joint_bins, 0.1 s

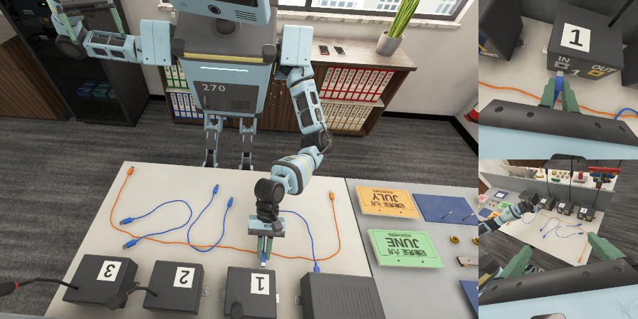R joints 50 88 46 128 -55 94 20, 283 -333 521, 64 44 -63, 58 -82 2, 110. L joints 72 25 -53 83 -160 67 47, 684 184 56, 68 1 -74, 1 -100 0, 15. Torso joints 428. Base. Camera 910 99 789, -64 -2 -77, -8 100 3

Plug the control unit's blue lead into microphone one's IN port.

128 128 128 128 128 128 128 255 131 126 128 123 130 129 126 0 128 128 128 128
